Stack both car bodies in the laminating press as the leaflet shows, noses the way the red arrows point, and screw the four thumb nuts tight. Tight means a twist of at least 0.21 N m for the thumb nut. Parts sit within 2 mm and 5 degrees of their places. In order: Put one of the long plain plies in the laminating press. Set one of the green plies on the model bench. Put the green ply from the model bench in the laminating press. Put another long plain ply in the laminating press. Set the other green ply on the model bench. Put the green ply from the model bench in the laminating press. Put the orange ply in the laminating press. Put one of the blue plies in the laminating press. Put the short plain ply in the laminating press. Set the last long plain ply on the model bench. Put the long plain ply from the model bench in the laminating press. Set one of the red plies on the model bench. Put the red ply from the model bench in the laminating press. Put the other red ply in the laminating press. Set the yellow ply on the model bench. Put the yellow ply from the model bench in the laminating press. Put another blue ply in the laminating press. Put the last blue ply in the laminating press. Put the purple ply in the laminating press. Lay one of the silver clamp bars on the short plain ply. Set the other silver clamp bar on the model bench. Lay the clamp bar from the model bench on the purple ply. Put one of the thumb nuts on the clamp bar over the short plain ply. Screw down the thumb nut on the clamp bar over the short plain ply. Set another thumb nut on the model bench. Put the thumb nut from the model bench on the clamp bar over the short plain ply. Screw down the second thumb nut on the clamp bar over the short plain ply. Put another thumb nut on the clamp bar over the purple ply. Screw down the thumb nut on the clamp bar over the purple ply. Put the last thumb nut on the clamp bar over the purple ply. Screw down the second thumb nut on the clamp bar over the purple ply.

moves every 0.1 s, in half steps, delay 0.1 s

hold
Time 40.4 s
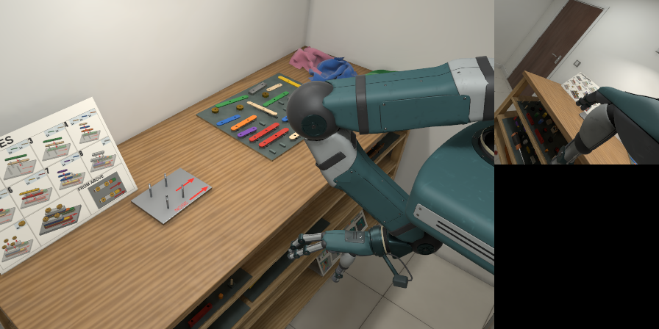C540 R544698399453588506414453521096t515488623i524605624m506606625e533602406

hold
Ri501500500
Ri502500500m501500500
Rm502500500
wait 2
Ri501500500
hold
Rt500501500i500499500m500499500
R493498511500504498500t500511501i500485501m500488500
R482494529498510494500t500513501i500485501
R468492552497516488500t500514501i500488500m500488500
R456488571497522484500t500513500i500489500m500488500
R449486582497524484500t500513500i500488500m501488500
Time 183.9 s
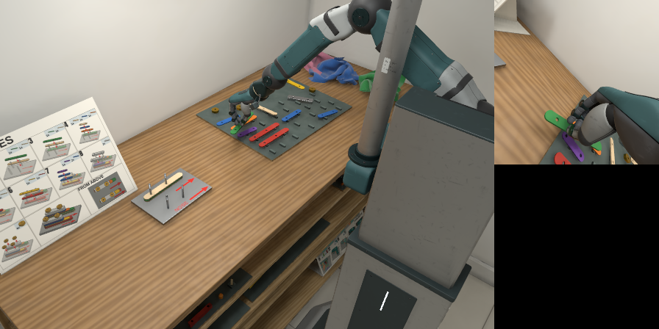C540 R499707551500600503421498561001t515538623i523554625m506554623e573592496

hold
hold
R500500498
hold
hold
B498500500
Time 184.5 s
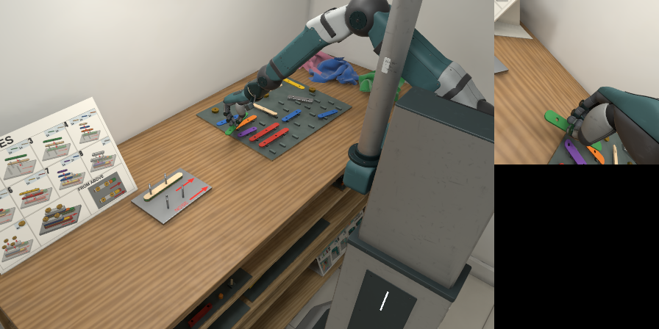C540 R496707550499600503420497560001t515538623i523554625m506554623e572593495

B492500500
B483500499
B474500498
B465500497
B457500497
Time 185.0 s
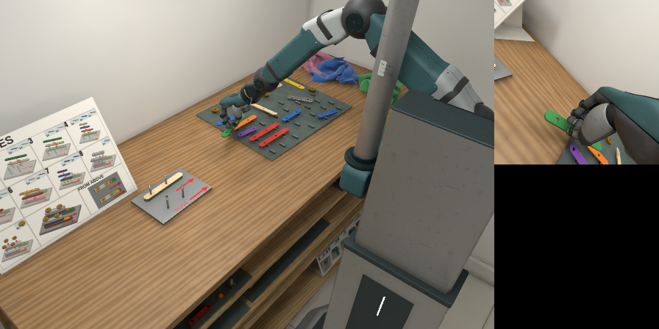C540 R491707544499600503420497560001t515538623i523554625m506554623e565593488

B450500497
B444500496
B438500495
B434500495
B430500495
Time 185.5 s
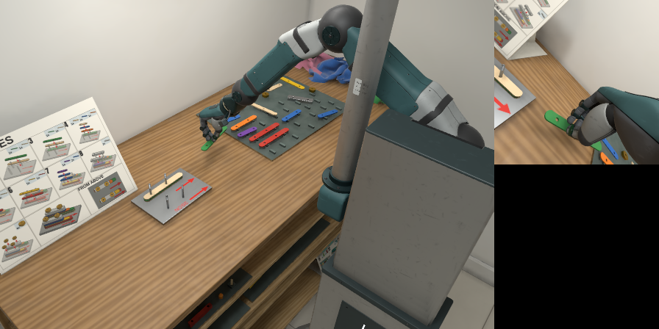C540 R477707526499600503421497561001t515538623i523554625m506554623e551593470

B429501495
B428501495
R502500500500500500500 B428500496
R500500500 B429500497
B431500495
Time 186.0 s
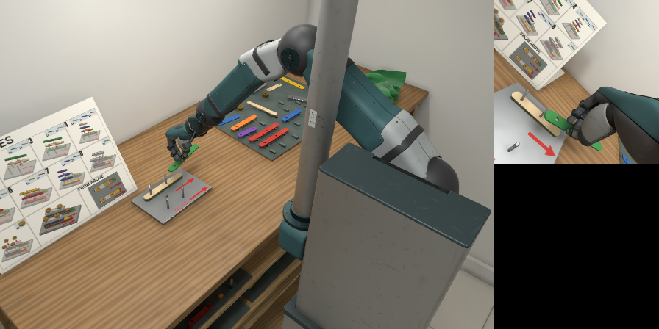C540 R452707497499600503422497562001t515538623i523554625m506554623e523593437

B436500495
B441500496
B447500496
B453500496
B461500497
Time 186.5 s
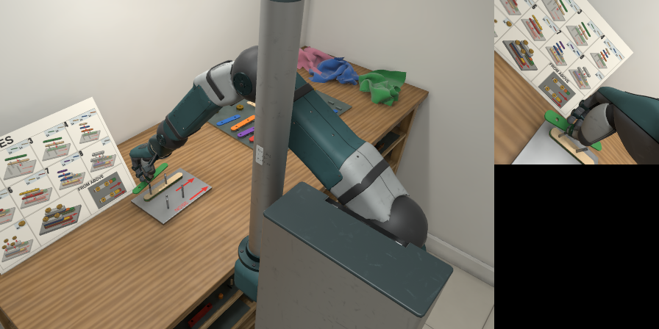C540 R434707477499600503423497563001t515538623i523554625m506554623e507593419

B469500498
B479500499
B488500499
hold
hold
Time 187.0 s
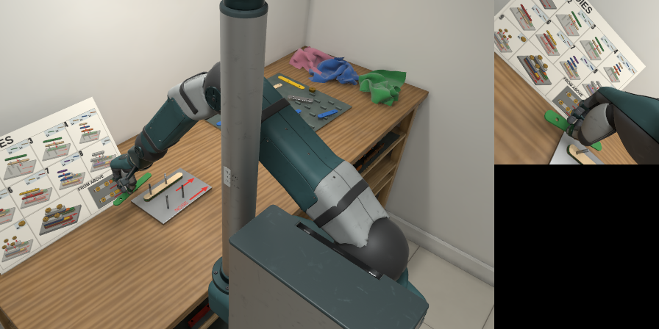C540 R425707467499600503423497564001t515538623i523554625m506554623e498593408

hold
hold
R510498514500504500500
R523498532500508502500
R536498551500512502500
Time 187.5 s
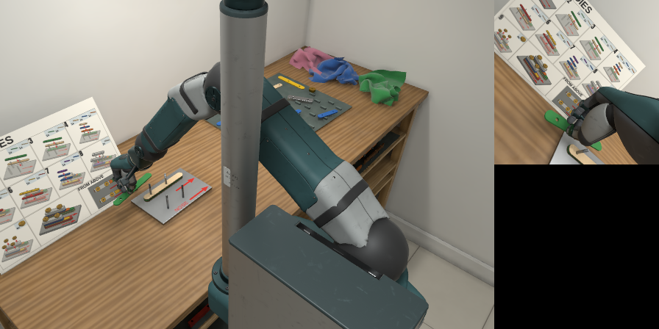C540 R427707469499600503424497565001t515538623i523554625m506554623e499593410

R543498560502512502500
R546496566502514502500
R546496564502514502500
R539498555500512502500
R531498544500510500500
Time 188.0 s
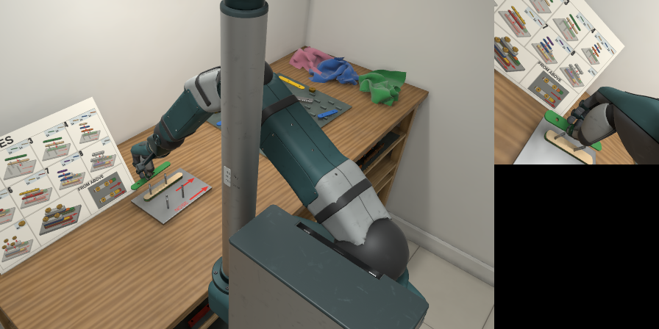C540 R437706483498600504432495573001t515538623i523554625m506554623e503594415

R520498526
R509500510502502500500
hold
R502500500
hold
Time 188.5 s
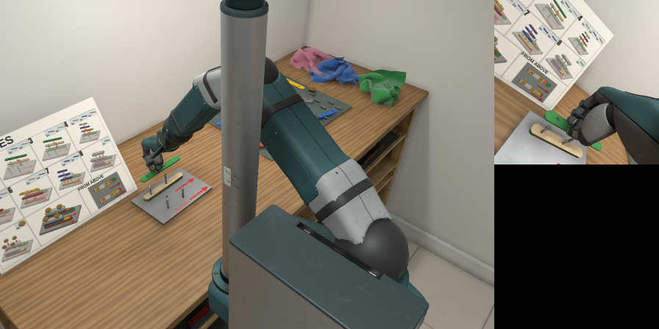C540 R441706489497600505435495576001t515538623i523554625m506554623e506595417

hold
R502510498
R502520498
R502526498502498500500
R500520500
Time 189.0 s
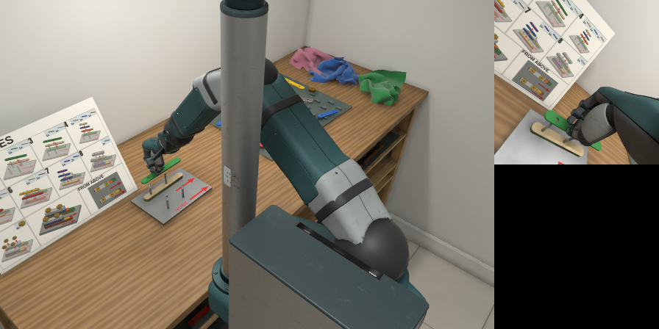C540 R441709489497600505435494576001t515538623i523554625m506554623e505597418

R500512500
hold
hold
hold
R500502498498500500500
R500504498
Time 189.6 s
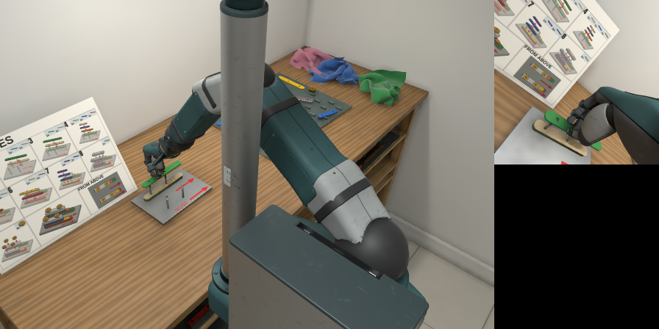C540 R441711489497600506435494576001t515538623i523554625m506554623e505598419

R500506500
R500504502
R500502502
hold
R500500498
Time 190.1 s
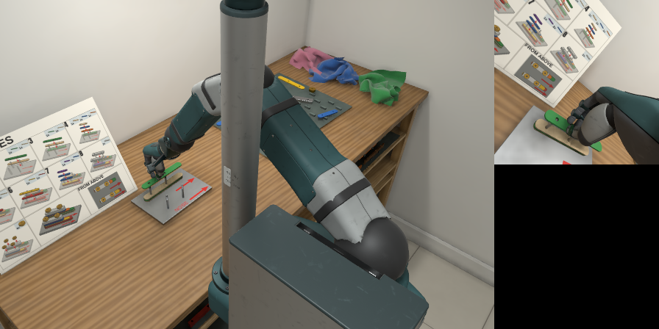C540 R441713489497600505435495576001t515538623i523554625m506554623e504599419

R502502498
hold
R500502500
R500502500
R500502500
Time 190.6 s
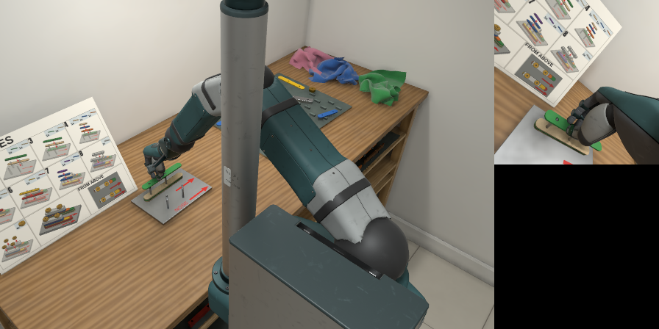C540 R441713489497600505435495576001t515538623i523554625m506554623e504599419

R500502500
hold
hold
hold
R502506500
R502510500
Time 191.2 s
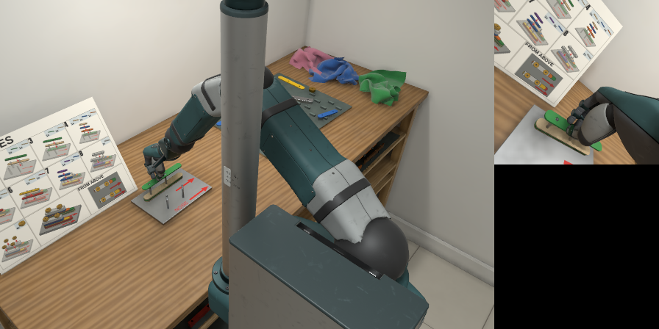C540 R441714489497600505435495576001t515538623i523554625m506554623e504600419

R500512500
R500510500
R500508498
R500506500
R500506500
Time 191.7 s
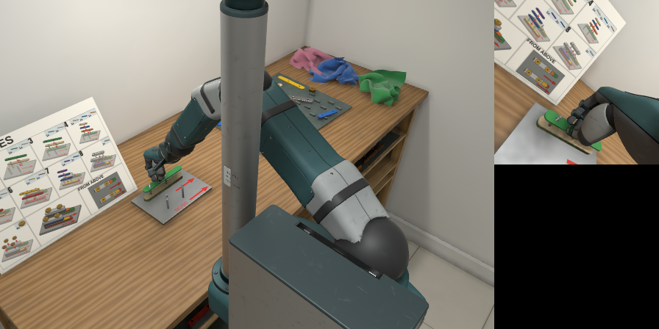C540 R441716489497600505435495576001t515538623i523554625m506554623e504602420

hold
hold
hold
R500500498
hold
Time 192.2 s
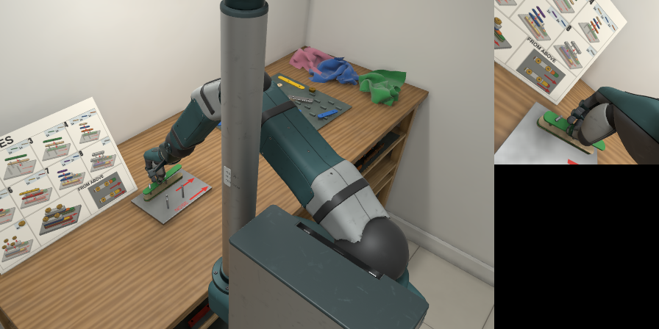C540 R441717489497600505435495576001t515538623i523554625m506554623e503602420

R502500498
hold
R502500500
R502500502500498498500
R500500502
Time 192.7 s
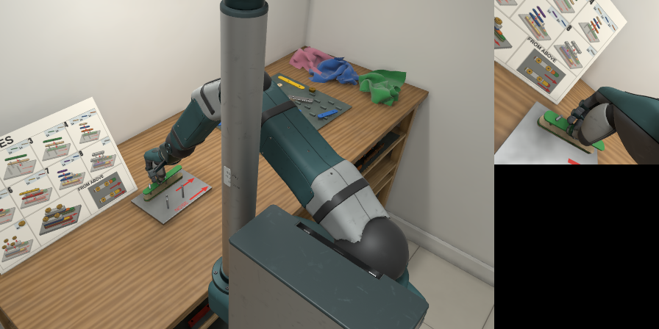C540 R442717489498600505435495576001t515538623i523555625m506554623e503602420

R500500502500500500500
R498500500
hold
R498500498
hold
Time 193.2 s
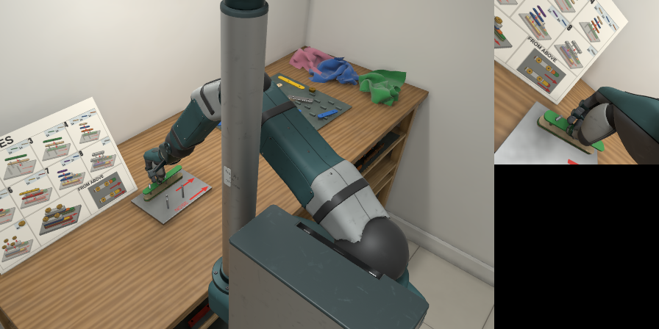C540 R442717489498600505435495575001t515538623i523554625m506554623e503602420

hold
R500500500
R502502500
hold
hold
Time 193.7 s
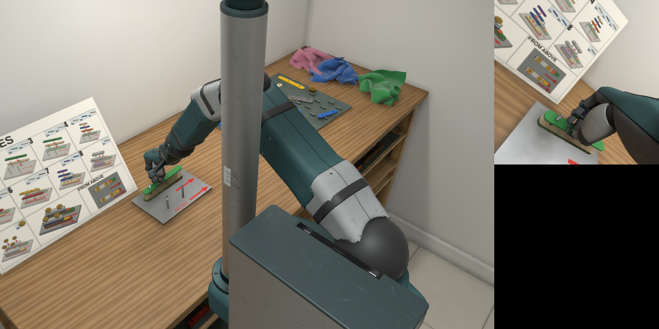C540 R442717489498600505435495575001t515538623i523554625m506554623e503602420

hold
R500508500
R500516500
R500520500
R500516500
R500512500
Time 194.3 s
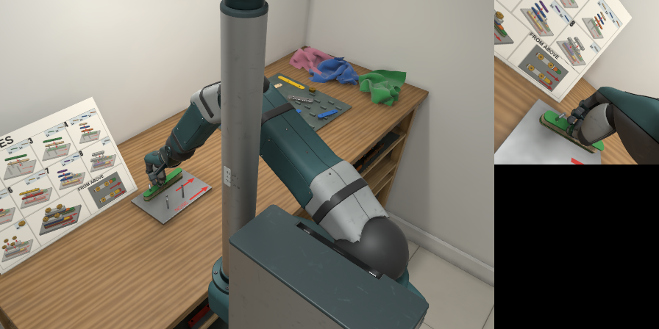C540 R442720489498600505435495575001t515538623i523554625m506554623e503604421

hold
R500504498
hold
hold
R500500500
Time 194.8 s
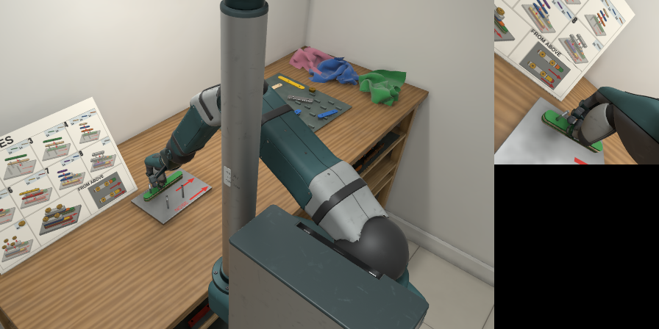C540 R442722489498600505435495575001t515538623i523554625m506554623e502606421

hold
Rt501501499i500499499m501503501
Rt500493501i501507500m501510502
Rt500488501i501514500m501513502
Rt500488502m500511502
Rm500506501
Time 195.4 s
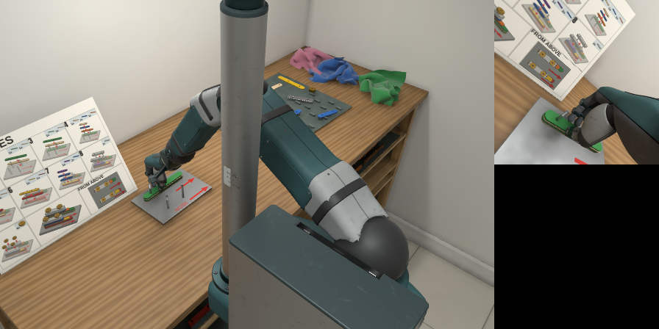C540 R442722489498600505435495575019t515530624i524564625m507565625e502606421

hold
Rt500499500
hold
hold
R500496500
R500478500
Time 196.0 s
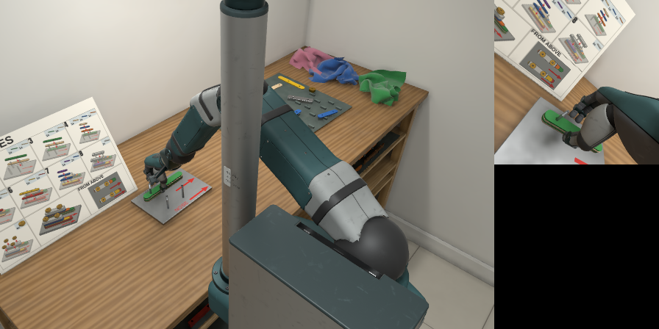C540 R442722489498600505435495575028t515526624i524568625m507569626e502606421

R500458500
R492440501
R477434504498498498500
R452454510497494495500
R431482515497492495500
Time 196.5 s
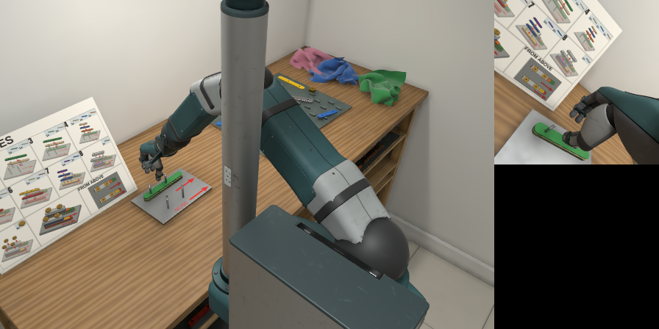C540 R437709490499600504433496574028t515526624i524568625m507569626e503600418

R431500515497492495500
R445504511499494496500
R469502505500496498500
hold
hold
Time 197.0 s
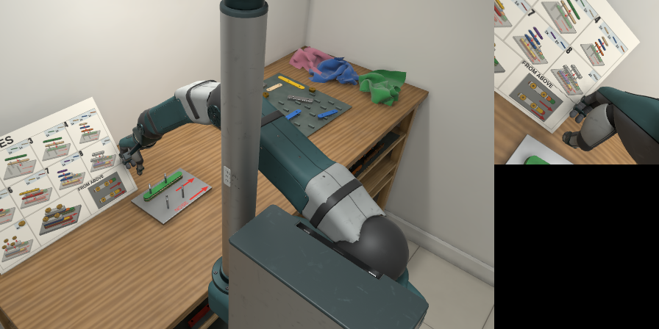C540 R425709493502600502429500571028t515526624i524568625m507569626e498609419

R500500498500500500500
hold
R500498500
R500498500
B504500500
B512500500
B522500501
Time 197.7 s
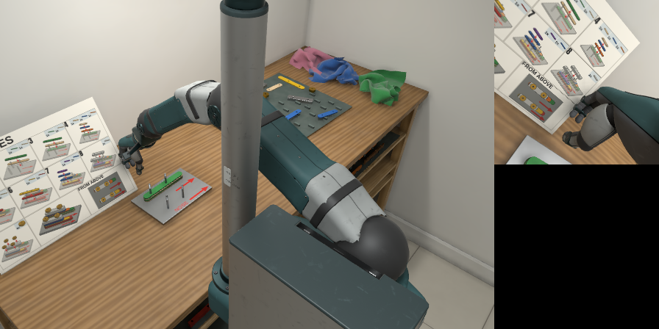C540 R426709493502600502429500571028t515526624i524568625m507569626e500609421

B530500502
B538500503
B546500503
B553500504
B559500504
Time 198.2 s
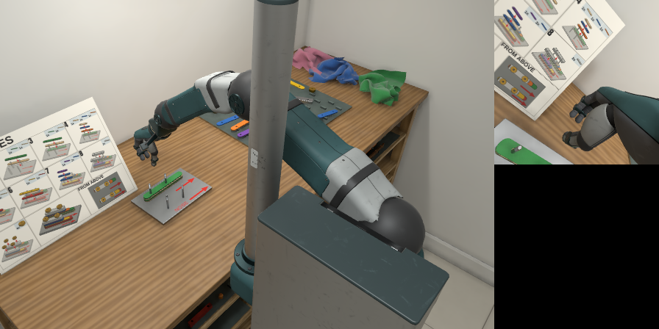C540 R436709504502600502429500570028t515526624i524568625m507569626e509609432

B564500505
B568500505
B570501505
B572501505
B573500504
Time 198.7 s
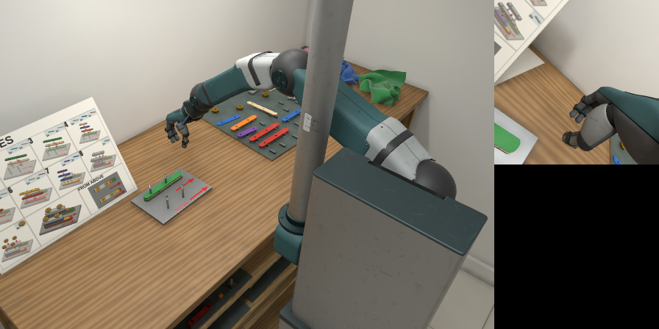C540 R458709530502600502427500569028t515526624i524568625m507569626e535609462

B573500503
B571500505
B568501506
B564501505
B558500503
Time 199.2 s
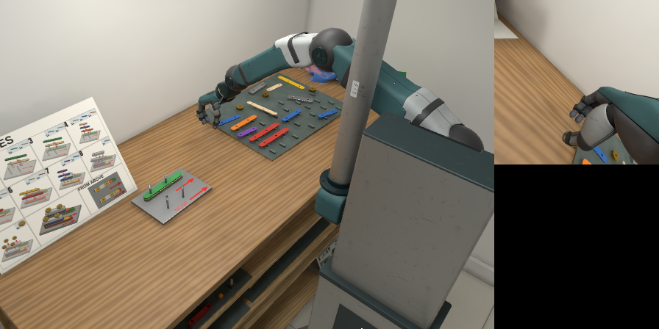C540 R479709556502600502426500567028t515526624i524568625m507569626e558609489

B552500501
B546500503
B539500503
B530500502
B521500501
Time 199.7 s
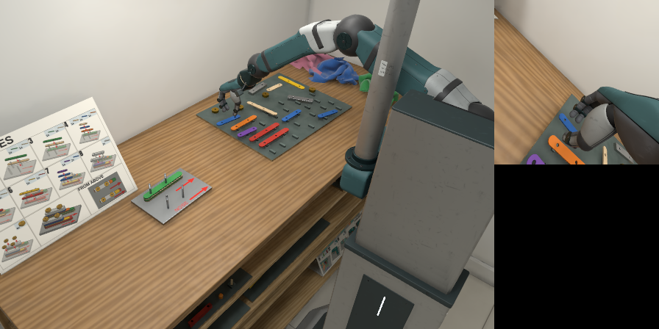C540 R494709575502600502426500567028t515526624i524568625m507569626e572609506

B512500501
hold
hold
hold
hold
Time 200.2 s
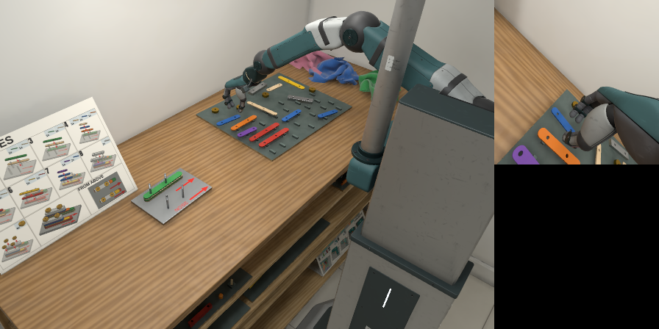C540 R496709578502600502425500567028t515526624i524568625m507569626e573609508

hold
hold
hold
R508500512500502500500
R515502524500504500500
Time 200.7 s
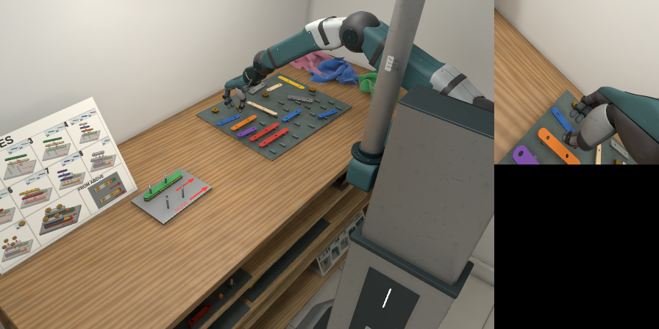C540 R496709578502600502425500567028t515526624i524568625m507569626e573609508

R520502529500506500500
R519502527
R511502517500502500500
R505500507500502500500
hold
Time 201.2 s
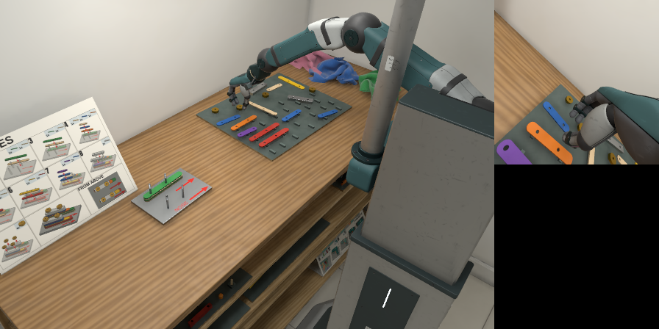C540 R500710583502600502428500569028t515526624i524568625m507569626e575611511

hold
R510522490
R516544483
R516556481
R514558485
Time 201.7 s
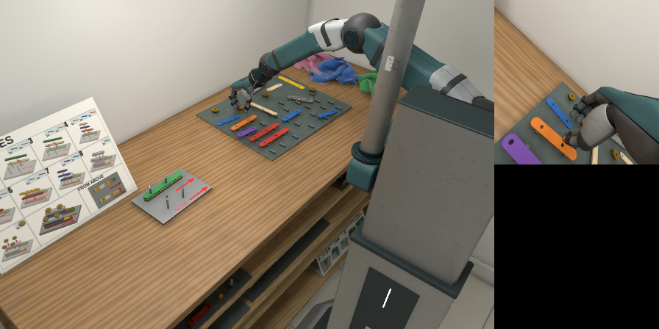C540 R503716581502600502428500570028t515526624i524568625m507569626e575613511

R508552490
R503540497
R500522500
hold
hold
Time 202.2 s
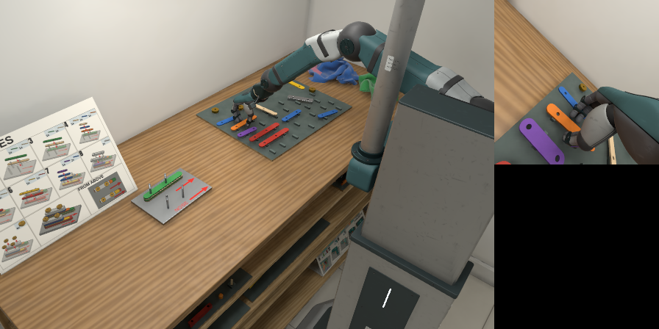C540 R504726580502600502428500570028t515526624i524568625m507569626e574618512

hold
Rt500505500i500496501m500494500
hold
Rt500505500i500495500m500494500
Rt500504500i500493500m500494500
Rt499500500i500493500m500499500
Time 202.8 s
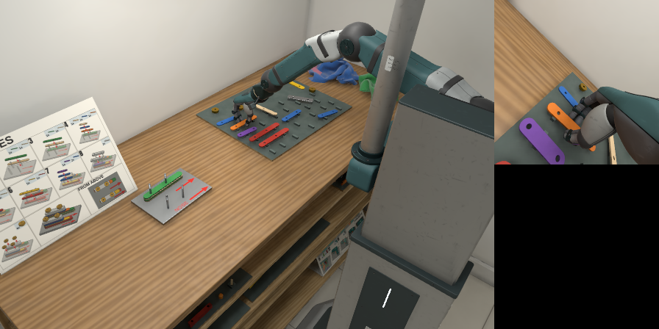C540 R504726580502600502428500570018t515530625i524564626m507563626e574618512

Rt500502499i499498499m500498499
Rt501511497i499497498m499495498
Rt502519494i498494497m499492496
Rt502523492i498491496m499490495
Rt502521493i498490497
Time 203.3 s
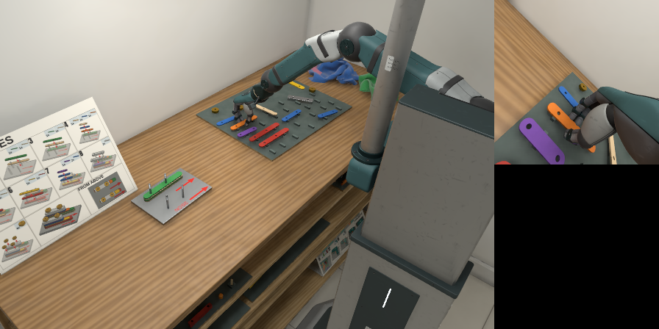C540 R504726580502600502428500570015t515531624i524562625m506561625e574618512

hold
Ri499490497
hold
hold
R500488498
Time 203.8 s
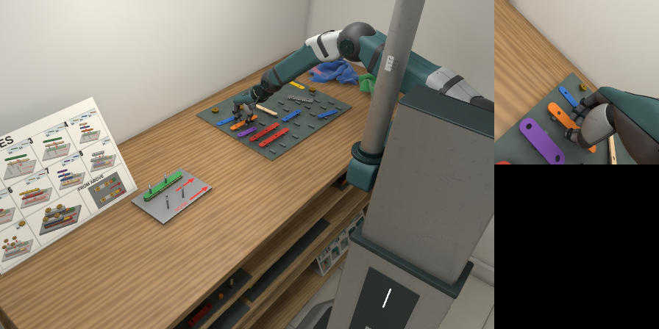C540 R504726580502600502428500570015t515532624i524561625m506561625e574618512

R500474498
R501448496
R499432485500498500500
R492438453500492500500
R486458417500488500500
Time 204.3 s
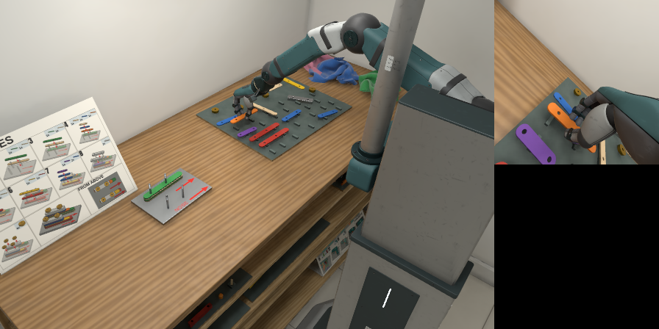C540 R504715577501600502427499569014t515532624i524561625m506561625e575606508

R481472400502484500500
R481480400502484500500
R484486415500486500500
R488490436500490500500
R492496463
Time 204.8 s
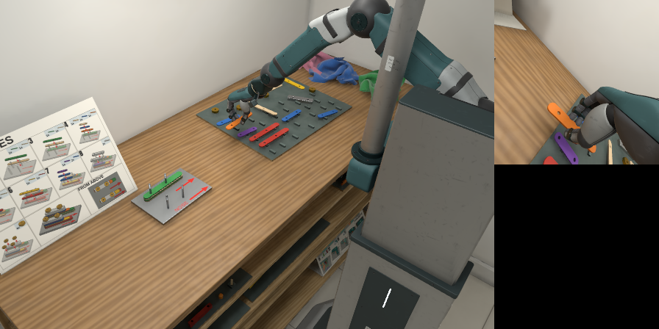C540 R499709556501600504420498560014t515532624i524561625m506561625e574596500

R497498485498498500500
hold
hold
hold
B495500500
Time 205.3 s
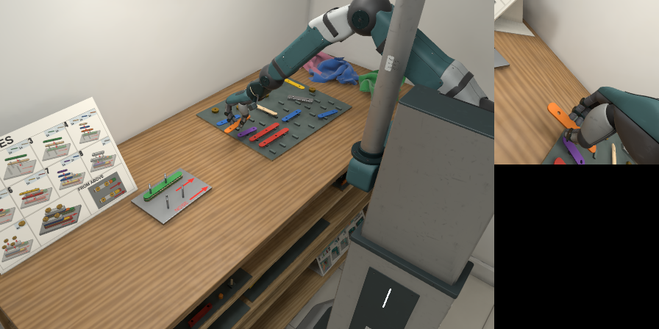C540 R498708552501600504418498558014t515532624i524561625m506561625e573594497

R500500500 B485500499
B473500497
B462500496
B453500495
B446500495
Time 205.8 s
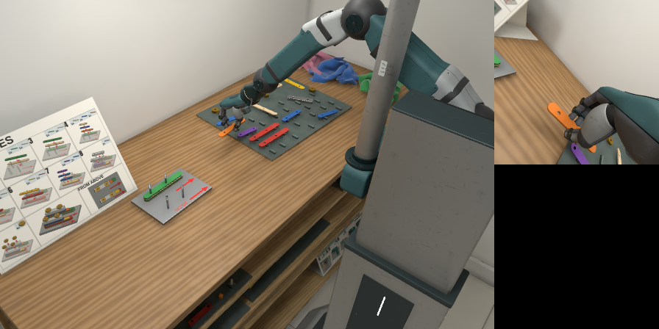C540 R491708543501600503419499558014t515532624i524561625m506561625e564594486

B439500494
Rt501521493m500491497 B434501493
B431501492
R500500500 B431500494
B432500495
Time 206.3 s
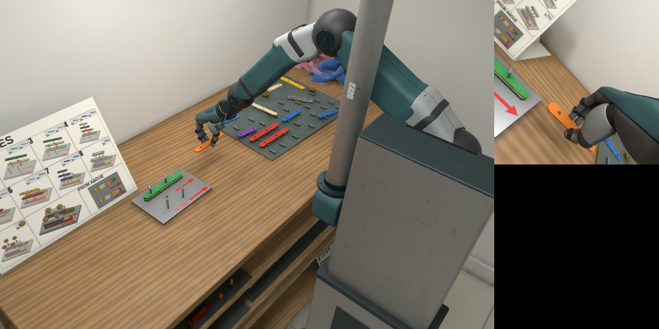C540 R472708520501600503420499560014t515532624i524561625m507562626e543594461

B435500494
R502500500500500500500t502520493m499489495 B439500494
B446500495
B454500495
B464500496
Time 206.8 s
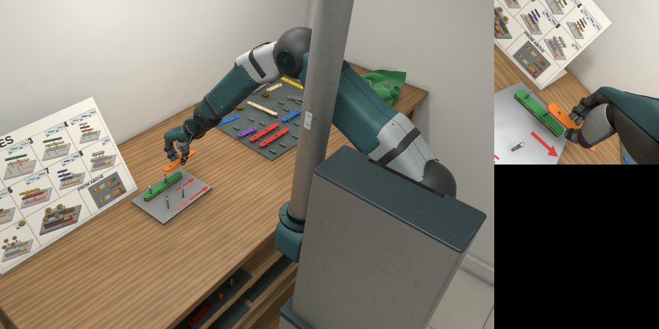C540 R453708498501600504421499562014t514532624i524561625m506561626e524594439

B474500497
B485500498
hold
hold
hold
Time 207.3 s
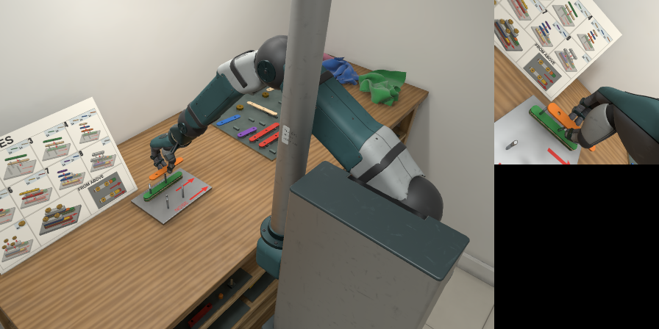C540 R448708492501600504422499562014t514532624i524561625m506561626e520594434

hold
hold
hold
hold
R485508492500500502500
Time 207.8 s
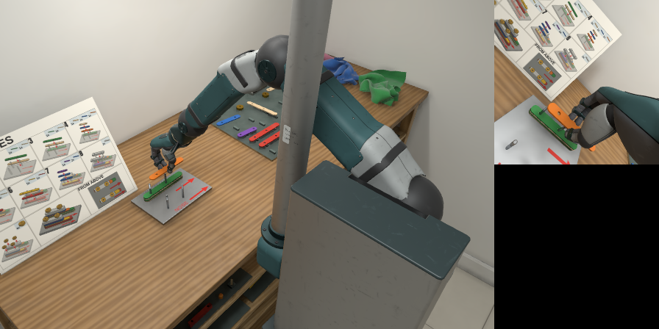C540 R448708492501600503422499562014t514532624i524561625m506561626e520594434

R470516485499500506500
R472522485
R483524491
R493516495500500502500
R496506497
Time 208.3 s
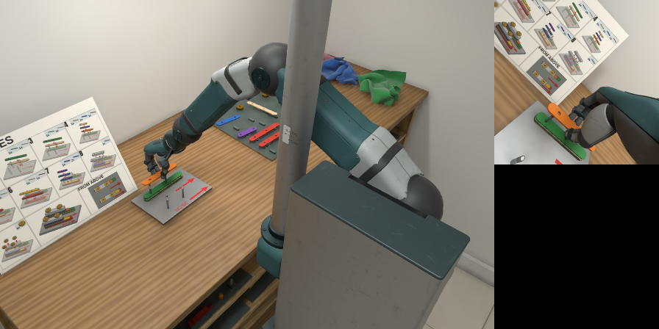C540 R443713490498600503422497562014t514532624i524561625m506561626e516599434

hold
hold
R500502500
R500504500
R500506500
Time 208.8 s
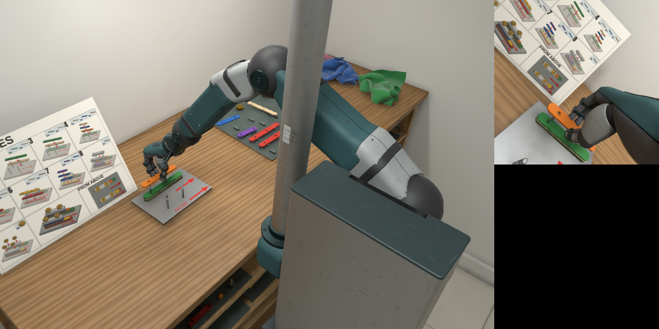C540 R442714490498600503422497562014t514532624i524561625m506561626e516599434

R500506500
hold
R500502500
R500502500498500500500t503520493
R502502498
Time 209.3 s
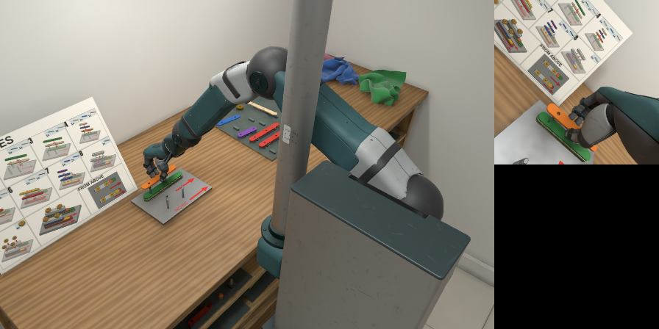C540 R442715490498600503422497562014t515532624i524561625m506561626e516600434

R502502498
R500502500500500500500
R500502500
R500504500
hold
